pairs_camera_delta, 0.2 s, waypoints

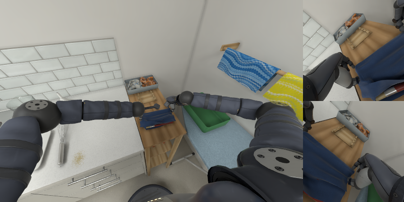R 127 54 742, 0 70 72, -35 -67 65, 17, tips 15 24 124, 15 69 125, 6 44 74, -10 40 66, -21 39 59. L -75 99 700, 0 70 72, 23 70 -68, 18, tips 15 -23 124, 15 -69 126, 6 -43 74, -10 -40 66, -21 -39 59. Base. Head -20 46. Camera 1511, 0 -70 -72

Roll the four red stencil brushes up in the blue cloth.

R: position x=+0 y=-7 z=-8 grip=-9 thumb thumb_x=+0 thumb_y=+7 thumb_z=-2 index index_x=+1 index_y=-7 index_z=-2 middle middle_x=+0 middle_y=+0 middle_z=-1 ring ring_x=+0 ring_y=+1 ring_z=-1 little little_x=+0 little_y=+0 little_z=+0 | L: position x=-1 y=-6 z=-9 grip=-7 thumb thumb_x=+0 thumb_y=-6 thumb_z=-1 index index_x=+1 index_y=+7 index_z=-1 middle middle_x=+0 middle_y=+0 middle_z=+0 ring ring_x=+0 ring_y=+0 ring_z=+0 little little_x=+1 little_y=-1 little_z=-1 | base forward=+0 left=+0 turn_left=+0.0
